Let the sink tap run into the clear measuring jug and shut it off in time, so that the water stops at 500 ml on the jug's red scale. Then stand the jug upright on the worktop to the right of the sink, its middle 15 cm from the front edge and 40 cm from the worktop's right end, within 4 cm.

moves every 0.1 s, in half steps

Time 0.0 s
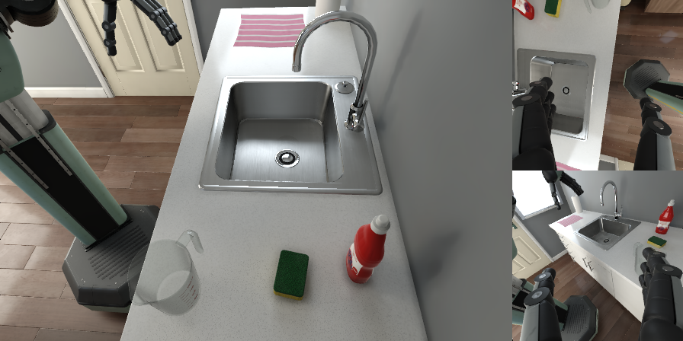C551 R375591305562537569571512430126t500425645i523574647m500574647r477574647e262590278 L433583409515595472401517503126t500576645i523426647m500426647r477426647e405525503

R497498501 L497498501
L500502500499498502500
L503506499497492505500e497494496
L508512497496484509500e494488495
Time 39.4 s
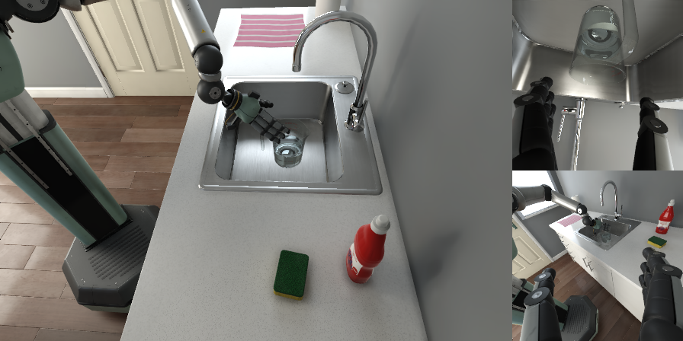C551 R375591305562537569571512430126t500425645i523574647m500574647r477574647e262590278 L507666435575564516479500598126t500576645i523426647m500426647r477425647e436577489

hold
L499498502
L499500502
L501508503
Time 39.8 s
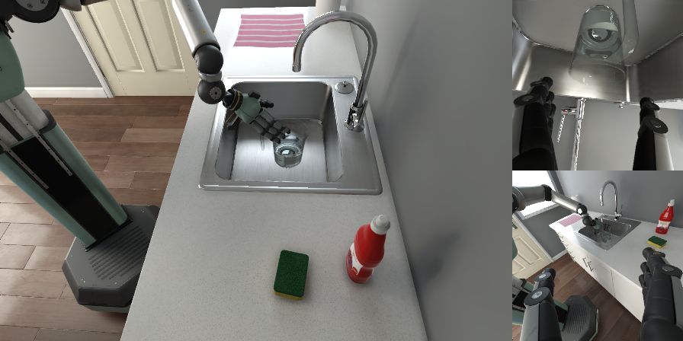C551 R375591305562537569571512430126t500425645i523574647m500574647r477574647e262590278 L507667435575564516479500598126t500576645i523426647m500426647r477425647e436577489

L505522503
L512542503500498500500
L516558503
L522564504
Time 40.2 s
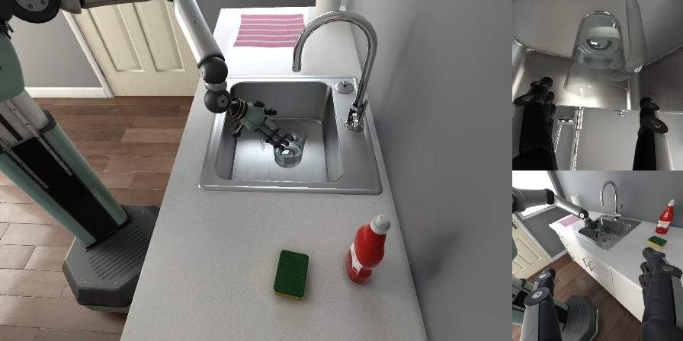C551 R375591305562537569571512430126t500425645i523574647m500574647r477574647e261590278 L511677435575564517478500598126t500576645i523426647m500426647r477425647e436583487

L524558505
L520542505
L517532506e503524484
L513520504
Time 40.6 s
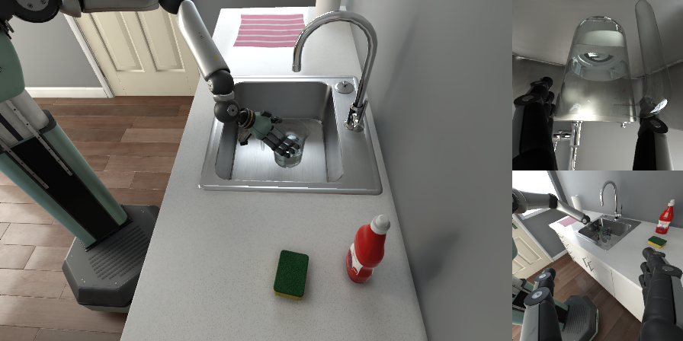C551 R375591305562537569571512430126t500425645i523574647m500574647r477574647e262590278 L516686437575564517478500598126t500576645i523426647m500426647r477425647e436590484

L510510503
L502504501499500502500
Lr500501500
hold
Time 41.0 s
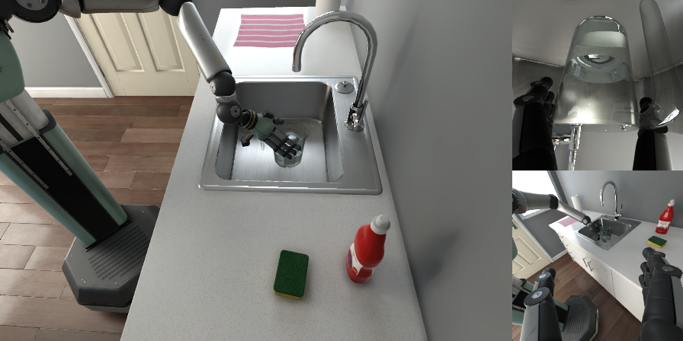C551 R375591305562537569571512430126t500425645i523574647m500574647r477574647e261590278 L517688437575564517478500598126t500576645i523426647m500426647r477426647e436591483

hold
Lt500499500
Lt500499499r500501500
L500498500
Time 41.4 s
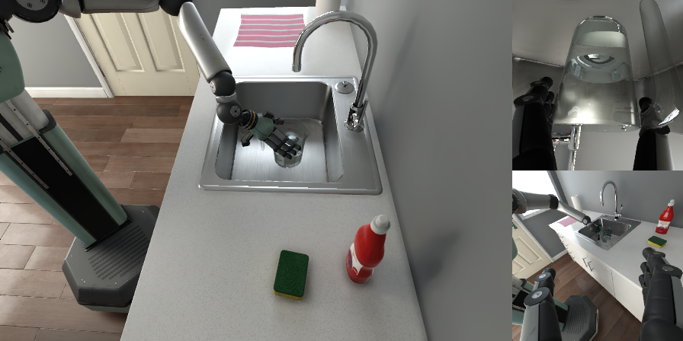C551 R375591305562537569571512430126t500425645i523574647m500574647r477574647e261590278 L517688437575564517478500598126t500575645i523426647m500426647r477426647e436591483

hold
Lt500501500
hold
Lr500499500
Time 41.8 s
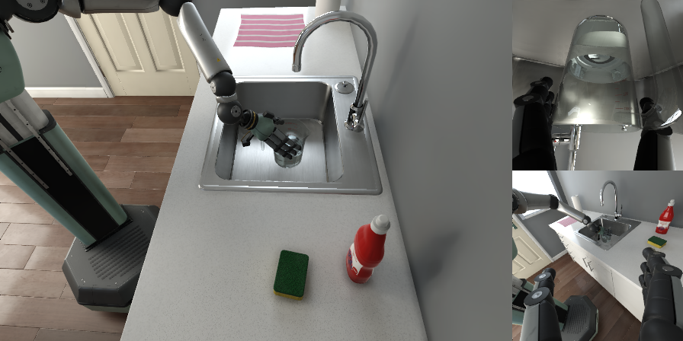C551 R375591305562537569571512430126t500425645i523574647m500574647r477574647e262590278 L517688437575564517478500598126t500576645i523426647m500426647r477427647e437591483

Lt500497500i500501500m500502500r500502500
Lt500495500i500505500m500505500r500505500
Lt500495500
Lt500496500i500504500m500504500r500502500
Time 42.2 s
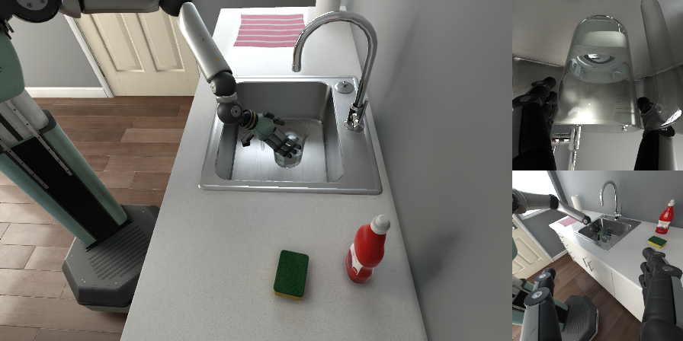C551 R375591305562537569571512430126t500425645i523574647m500574647r477574647e262590278 L517688437575564517478500598122t500571645i523431647m500431647r477431647e437591483

Lt500496500i500504500m500503500r500498500
Lm500504500
Lt500497499i500503499m500503499
Lt500497499i500503499m500503499
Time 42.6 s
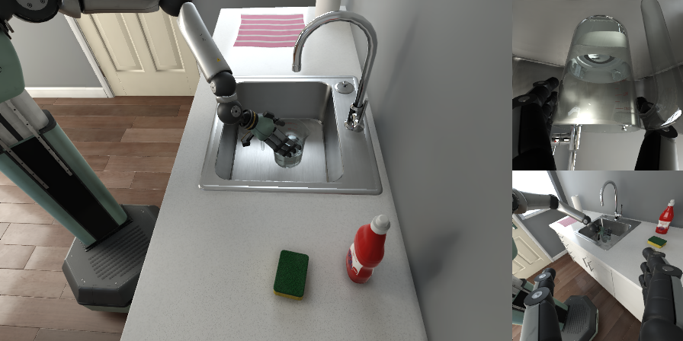C551 R375591305562537569571512430126t500425645i523574647m500574647r477574647e262590278 L517688437575564517478500598114t500567645i523436647m500434647r477428647e437591483

Lt500497500i500503500m500498500
Lt500497500i500505500m500498500
Li500505500
Lt500499500
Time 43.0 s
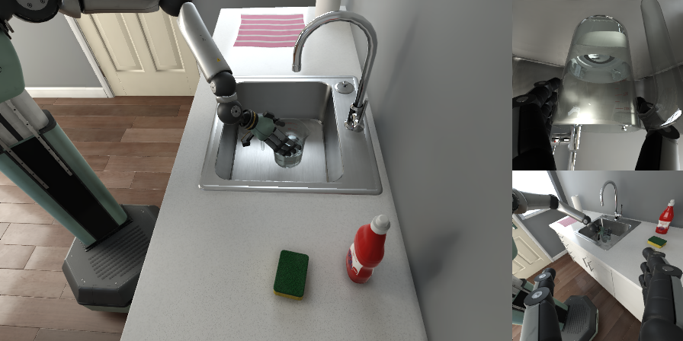C551 R375591305562537569571512430126t500425645i523574647m500574647r477574647e261590278 L517688437575564517478500598114t500564645i523439646m500433647r477428647e437591483

Lt500494502i500503501m500505501r500505502
Lt500484503i500508502m500510502r500510503
L497496501t500476503i500513502m500514503r500514504
L497490501r500511503
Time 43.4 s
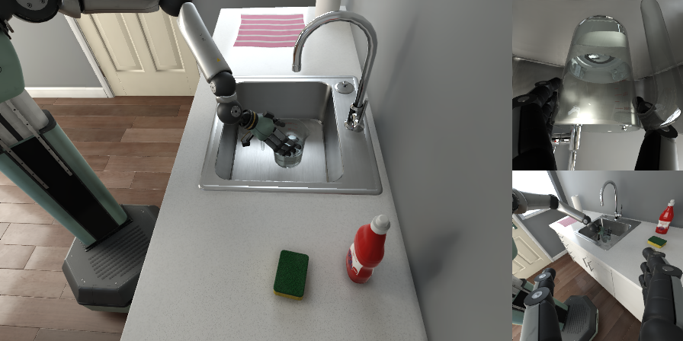C551 R375591305562537569571512430126t500425645i523574647m500574647r477574647e261590278 L517688436575564517478500598109t500562646i523440647m500435647r477432648e437591483

L499482502t500476501i500514501m500513502r500511502
L500468500r500510502
L498454499t500476501r500508502
L495440497
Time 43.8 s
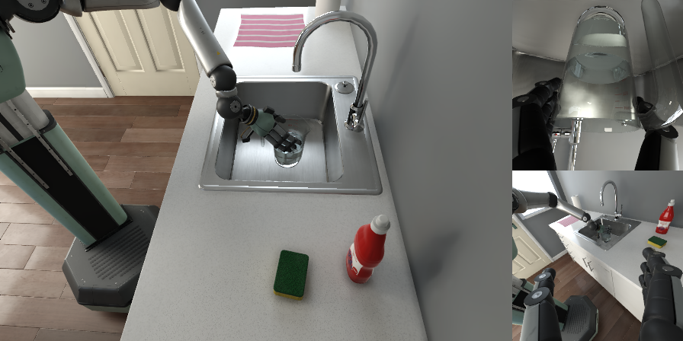C551 R375591305562537569571512430126t500425645i523574647m500574647r477574647e261590278 L517682437574565517478500598109t500562646i523440647m500436647r477433648e437588485

L493430492501502498500
L490426480501508498500
L486428469500512500500
L480432455500516500500
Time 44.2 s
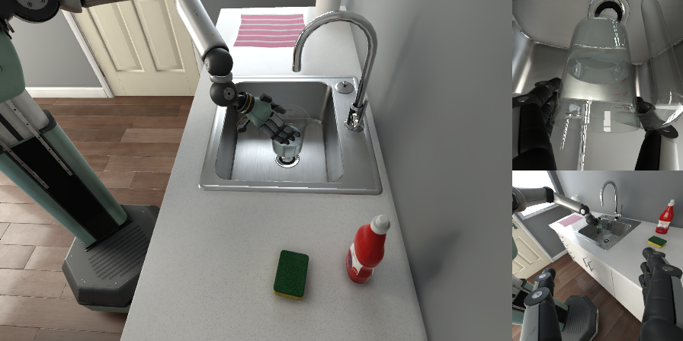C551 R375591305562537569571512430126t500425645i523574647m500574647r477574647e261590278 L515667431576564512485500599109t500562646i523440647m500435647r477433648e437580487

L475434441498520499500
L473436431498524499500
L470436428501526498500
L470438425501528498500
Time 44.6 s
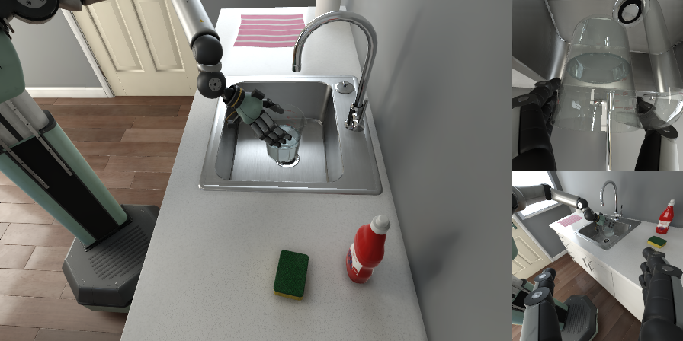C551 R375591305562537569571512430126t500425645i523574647m500574647r477574647e261590278 L510655416577564498503500600109t500562646i523440647m500435647r477433648e437575488

L470436425500528500500
L470438428500526500500
L471440431498524499500
L476448439498522499500
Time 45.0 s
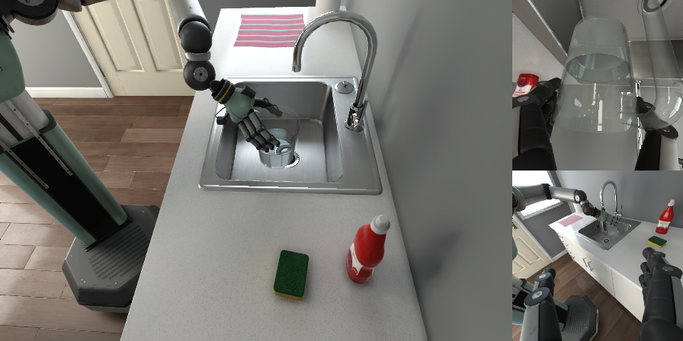C551 R375591305562537569571512430126t500425645i523574647m500574647r477574647e261590278 L504643400575564483522500597109t500562646i523440647m500435647r477433648e437575487

L477456451500518500500
L484470468500512500500
L489480481500508500500
L494486490
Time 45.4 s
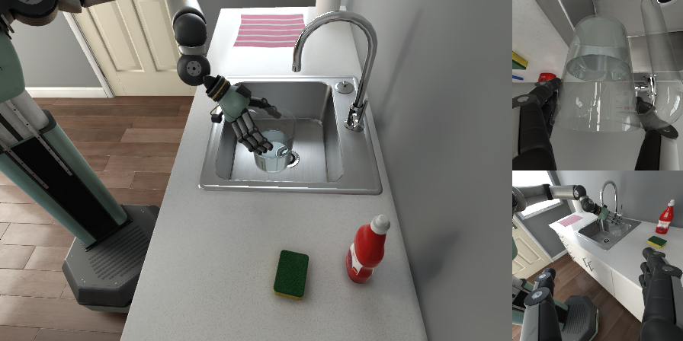C551 R375591305562537569571512430126t500425645i523574647m500574647r477574647e261590278 L502638394573565477530500595109t500562646i523440647m500435647r477433648e438576486

hold
hold
L495496502499500497500
hold
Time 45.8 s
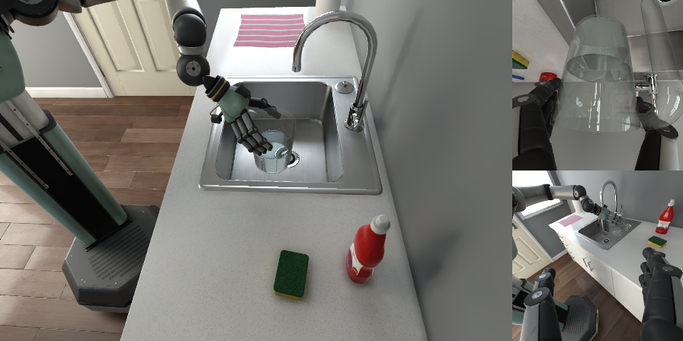C551 R375591305562537569571512430126t500425645i523574647m500574647r477574647e261590278 L502638393573564477530500595109t500562646i523440647m500435647r477433648e438576486

hold
L494492495500502500500
L489492486500504500500
L482492473500508500500
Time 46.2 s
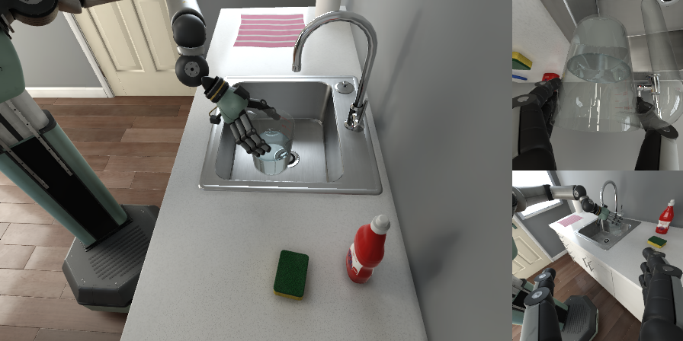C551 R375591305562537569570512430126t500425645i523574647m500574647r477574647e261590278 L501638391572564475532500595109t500562646i523440647m500435647r477433648e438577485

L475492464500512500500
L466490450498518499500
L458488440498522499500t500477501i500515502r500507502
L452488430500524500500
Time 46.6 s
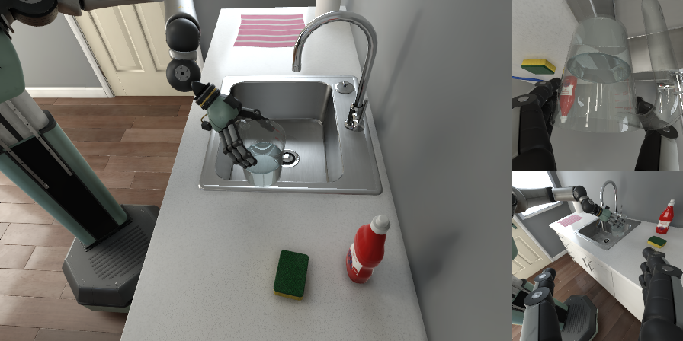C551 R375591305562537569571512430126t500425645i523574647m500574647r477574647e261590278 L494637379568564465545500589109t500562646i523440647m500435647r477433648e440581482

L448490424500526500500e513536464
L446492423500526500500e513534460
L443492421498526499500e510538456
L443492421498526499500e511538454
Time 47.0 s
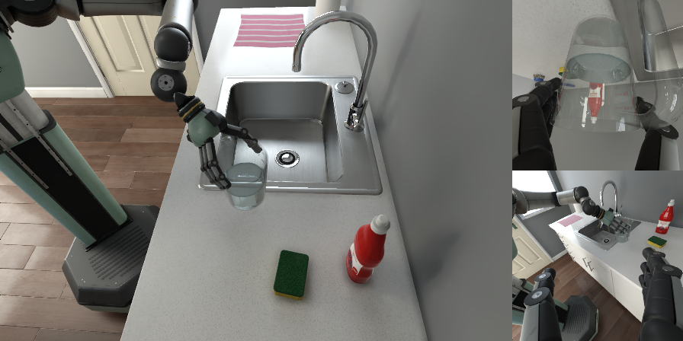C551 R375591305562537569571512430126t500425645i523574647m500574647r477574647e261590278 L482637362560564453561500579109t500562646i523440647m500435647r477433647e442589474

L443492421498526499500e510536452
L445492425500526500500
L445494426500526500500
L446494427498526499500
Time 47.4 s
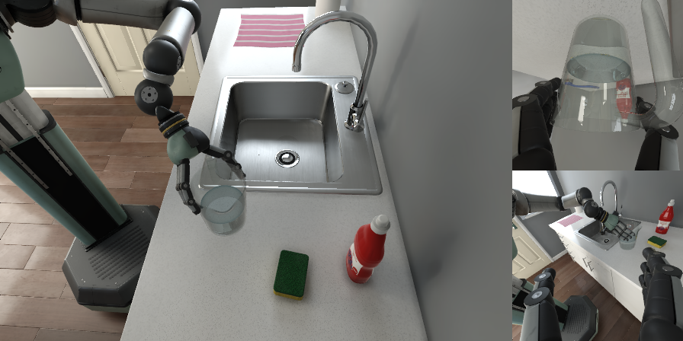C551 R375591305562537569571512430126t500425645i523574647m500574647r477574647e261590278 L471636345550565442576500565109t500562646i523440647m500436647r477433647e444596464

L448496428498524499500
L454502440500520500500
L460508450500518500500
L470514461498514499500
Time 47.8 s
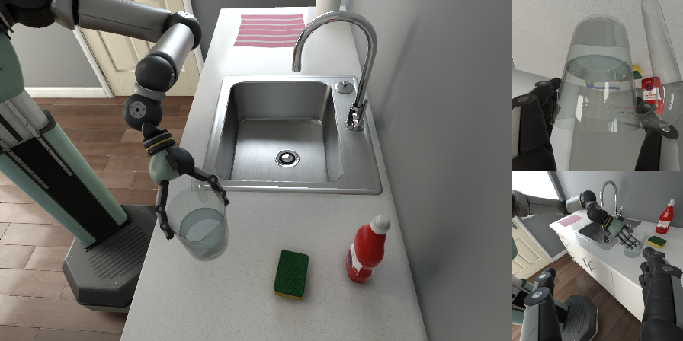C551 R375591305562537569571512430126t500425645i523574647m500574647r477574647e261590278 L462638331541564435585500553109t500562646i523440647m500435647r477433647e444602454

L477518473498510499500
L486522487500506500500
L491520496
L495516502
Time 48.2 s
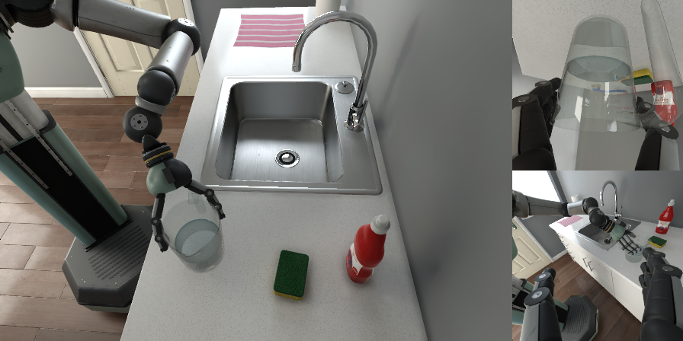C551 R375591305562537569571512430126t500425645i523574647m500574647r477574647e261590278 L459644328539565434586500550109t500562646i523440647m500435647r477433647e443605452

L496512503
L498506504
hold
L496498503
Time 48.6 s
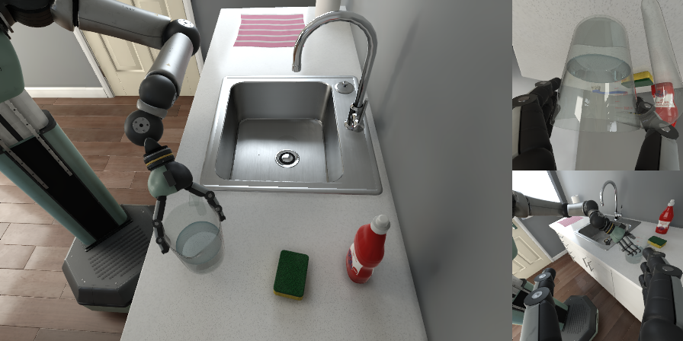C551 R374591305562537569571512430126t500425645i523574647m500574647r477574647e261590278 L459646328539564434586500550109t500562646i523440647m500435647r477433647e442606453

hold
hold
hold
L498500504t500489501i500508501m500507501r500503501
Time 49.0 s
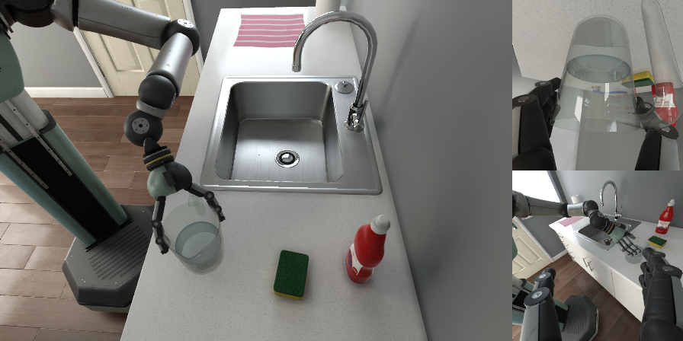C551 R374591305562537569571512430126t500425645i523574647m500574647r477574647e261590278 L459646328539564434586500550109t500562646i523440647m500435647r477433647e442606453

L497500505t500501500i500501500m500501500r500500501
L497498507i500499500m500499500r500499500
L497498507
L497496507t500500501i500499500m500499500r500500501
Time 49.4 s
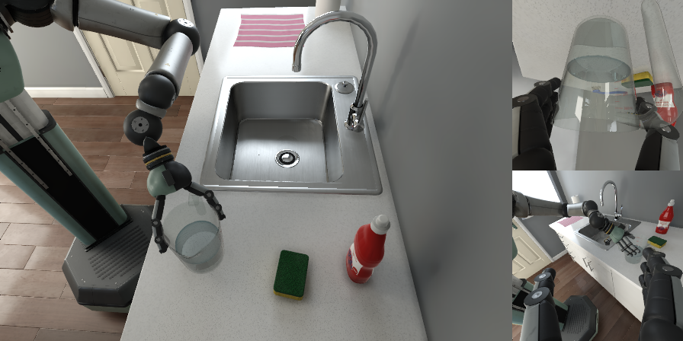C551 R374591305562537569571512430126t500425645i523574647m500574647r477574647e261590278 L459646329539564434586500550113t500565645i523439647m500434647r477430647e442606453

L497494507i500499500m500499500r500499500
L496492509t500505500i500495500m500496500r500498500
L495490511500502500500t500507500i500493501m500492500r500498500
L491484514t500510499i500489500m500494500r500497500
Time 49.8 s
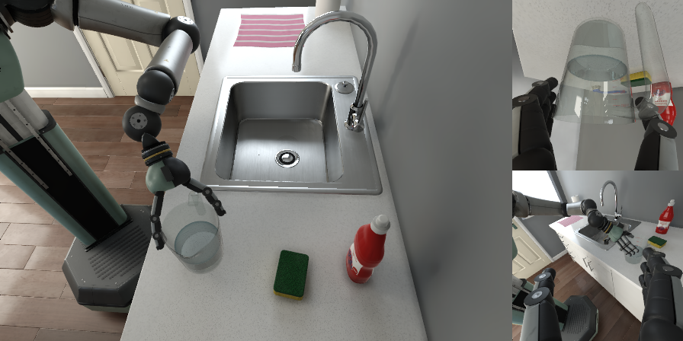C551 R374591305562537569571512430126t500425645i523574647m500574647r477574647e261590278 L458644331538564434587500550125t500570646i523432647m500427647r477427647e443605455

L489478514t500506500
L487466514498502499500t500504499
L485454508498504499500t500502500
L482440505498508499500
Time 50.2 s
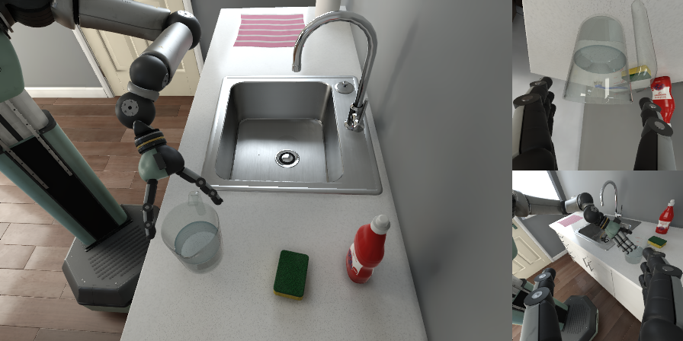C551 R374591305562537569571512430126t500425645i523574647m500574647r477574647e261590278 L455636333537564432588500548126t500575645i523426647m500426647r477426647e444602456

L481432502496510498500
L480430499496510498500
L481432498498510499500
L484440497498508499500
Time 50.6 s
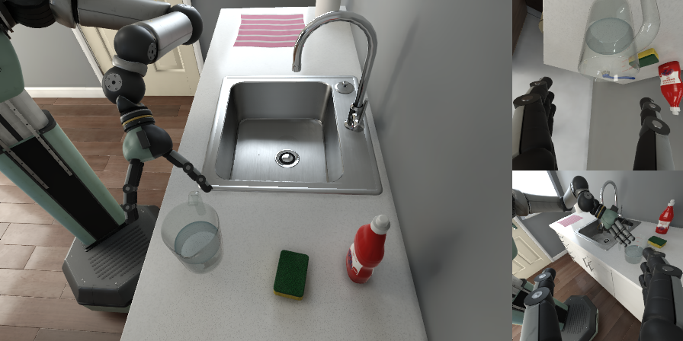C551 R374591305562537569571512430126t500425645i523574647m500574647r477574647e261590278 L451622332532562428591500541126t500576645i523426647m500426647r477426647e446597454

L488452497498506499500e511478486
L492466498498504499500
L494478499498504499500
L496488500
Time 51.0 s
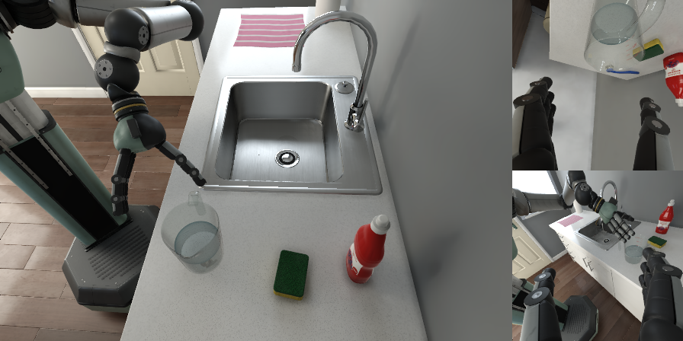C551 R374591305562537569571512430126t500425645i523574647m500574647r477574647e261590278 L450615331530560426592500538126t500576645i523426647m500426647r477426647e448594452

hold
hold
hold
hold
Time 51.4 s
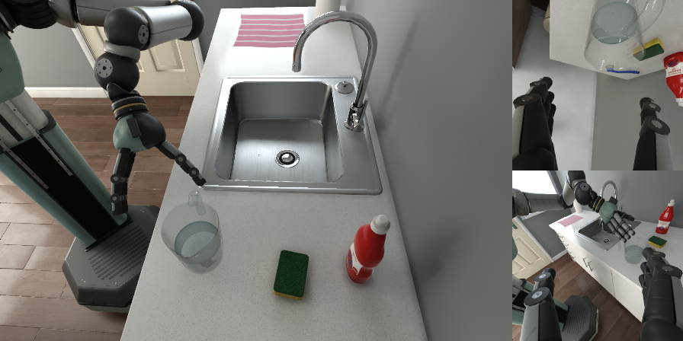C551 R374591305562537569571512430126t500425645i523574647m500574647r477574647e261590278 L450615331530561426592500538126t500576645i523426647m500426647r477426647e448594452

hold
hold
hold
hold
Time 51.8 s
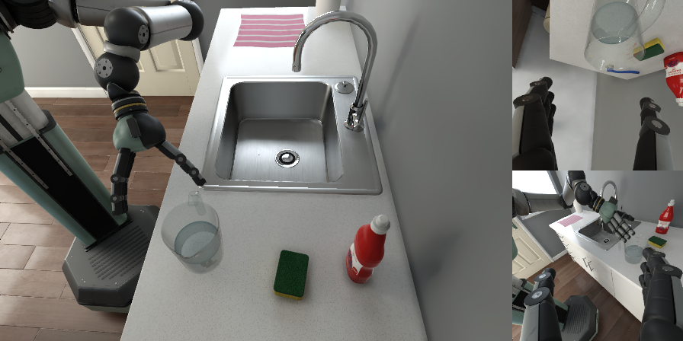C551 R374591305562537569571512430126t500425645i523574647m500574647r477574647e261590278 L450615331530561426592500538126t500576645i523426647m500426647r477426647e448594452

done
